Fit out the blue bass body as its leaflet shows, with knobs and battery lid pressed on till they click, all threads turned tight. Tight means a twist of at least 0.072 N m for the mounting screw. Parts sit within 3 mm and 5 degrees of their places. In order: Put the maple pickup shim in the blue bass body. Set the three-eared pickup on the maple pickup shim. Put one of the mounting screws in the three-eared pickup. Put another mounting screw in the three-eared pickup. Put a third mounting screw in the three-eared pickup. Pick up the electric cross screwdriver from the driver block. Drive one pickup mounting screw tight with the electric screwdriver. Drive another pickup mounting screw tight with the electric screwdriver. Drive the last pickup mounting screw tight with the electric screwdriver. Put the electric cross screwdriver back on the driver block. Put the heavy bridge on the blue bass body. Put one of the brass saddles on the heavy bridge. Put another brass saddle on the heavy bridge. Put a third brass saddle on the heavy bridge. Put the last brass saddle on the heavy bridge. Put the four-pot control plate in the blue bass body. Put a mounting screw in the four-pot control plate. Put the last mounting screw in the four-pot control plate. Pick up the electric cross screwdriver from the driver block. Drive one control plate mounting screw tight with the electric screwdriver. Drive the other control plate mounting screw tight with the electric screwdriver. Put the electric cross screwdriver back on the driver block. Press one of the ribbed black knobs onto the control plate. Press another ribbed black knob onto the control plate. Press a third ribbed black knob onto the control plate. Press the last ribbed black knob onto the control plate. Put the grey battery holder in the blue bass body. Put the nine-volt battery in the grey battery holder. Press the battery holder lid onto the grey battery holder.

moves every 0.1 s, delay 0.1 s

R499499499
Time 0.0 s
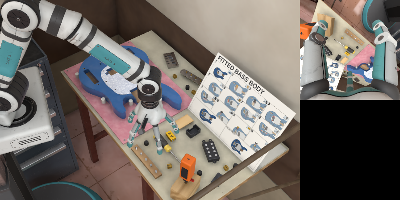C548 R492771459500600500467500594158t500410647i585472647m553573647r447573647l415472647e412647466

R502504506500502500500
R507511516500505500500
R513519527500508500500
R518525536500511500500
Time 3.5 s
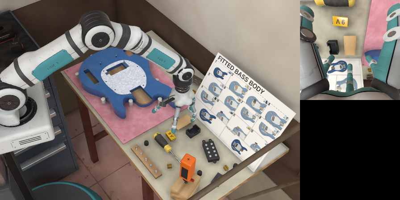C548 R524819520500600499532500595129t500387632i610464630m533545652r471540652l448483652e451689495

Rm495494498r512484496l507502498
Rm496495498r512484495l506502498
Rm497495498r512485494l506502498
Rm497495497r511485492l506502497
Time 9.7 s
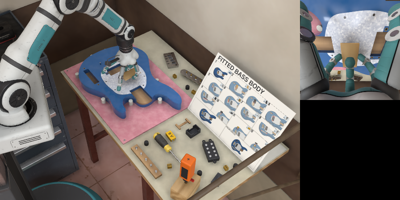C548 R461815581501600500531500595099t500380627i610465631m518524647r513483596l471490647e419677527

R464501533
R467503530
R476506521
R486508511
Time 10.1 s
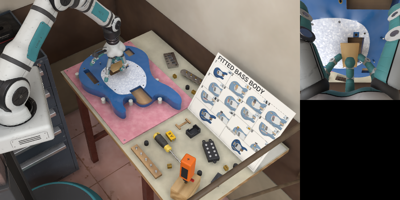C548 R447817595501600500531500595099t500380627i610465631m518524647r513483596l471490647e413680534

R494505504
hold
hold
hold
hold
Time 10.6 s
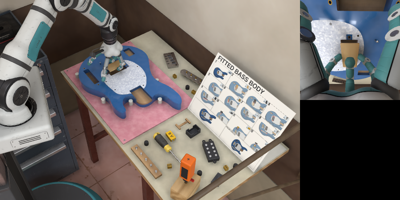C548 R446819596500600500531500595099t500380627i610465631m518524647r513483596l471490647e412681535

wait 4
R500504498
R501509498500501500500
R501508499
R500504499
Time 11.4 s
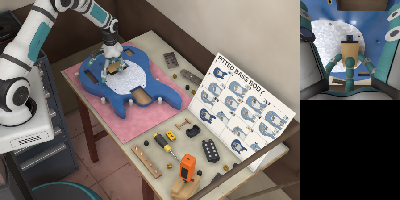C548 R447821596500600500532500595099t500380627i610465631m518524647r513483596l471490647e413683536

R500501499
hold
hold
hold
Rm502503500l496499500
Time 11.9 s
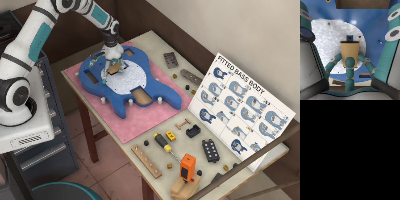C548 R447822596500600500532500595099t500380627i610465631m518524647r513483596l471490647e413684536

Rm502503499l497499499
Rl497499499
Rm502503500l497499500
hold
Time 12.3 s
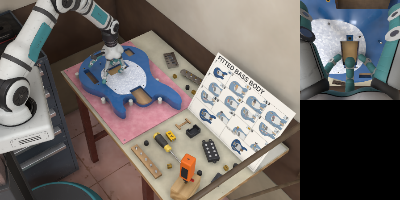C548 R447822596500600500532500595102t500380627i610465631m521528647r513483596l466489647e413684536

hold
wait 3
R501489496t500502502m500501500
R505479492
R517476481500499500500
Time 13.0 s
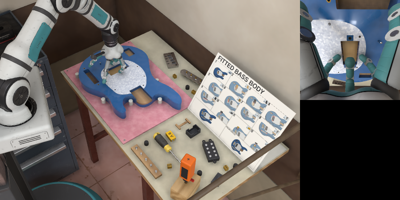C548 R447819595500600500532500595102t500381628i610465631m521529647r513483596l466489647e413680534

R528480470500498500500
R534485463500498500500
R535488462499498500500
R535489462499498500500
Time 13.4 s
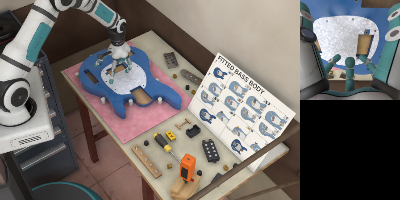C548 R462811580500600500529500596102t500382629i610465631m521530647r513483596l466489647e419674525

R535490461500498500500
R535490461500498500500
R535490462500498499500
R535490462499498499500
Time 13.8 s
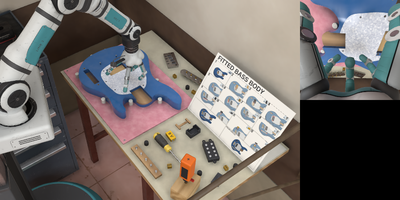C548 R476808566500600500526500597102t500382629i610465631m521530647r513483596l466489647e426671515

R535491461499498500500
R536490462500498500500
R535490462500498500500
R535490462
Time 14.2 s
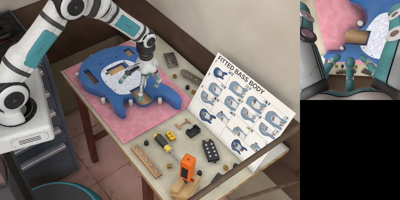C548 R491804549500600500523500597102t500382629i610465631m521530647r513483596l466489647e432670506

R535490462500498499500
R535490461
R535490461500498500500
R535491462499498500500
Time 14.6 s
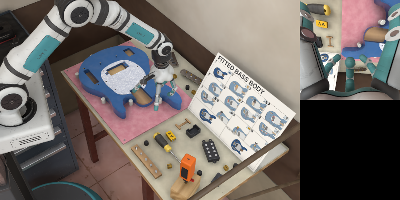C548 R509799530500600501520499598102t500382629i610465631m521530647r513483596l466489647e438671497

R536491462499498499500
R536490462500498499500
R535490462500498500500
R534491462500498500500
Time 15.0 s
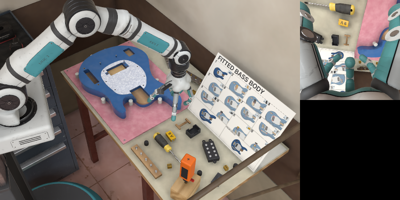C548 R523796516500600500517500599102t500382629i610465631m521530647r513483596l466489647e444675489

R535490462500498500500
R535490461500498499500
R535491462499498499500
R534491462
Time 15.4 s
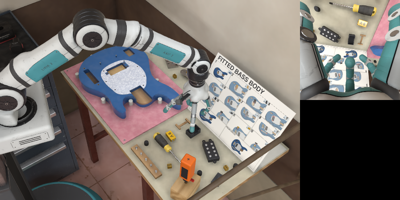C548 R539792499500600500514500599102t500382629i610465631m521530647r513483596l466489647e451683482

R533491464500498500500
R529492469
R522493476500499499500
R511496486
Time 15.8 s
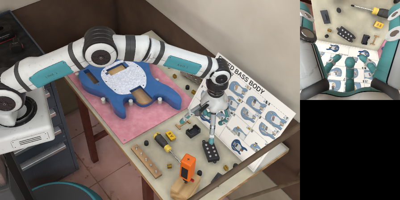C548 R554788483500600500511500599102t500382629i610465631m521530647r513483596l466489647e457693475

R502498496
hold
hold
hold
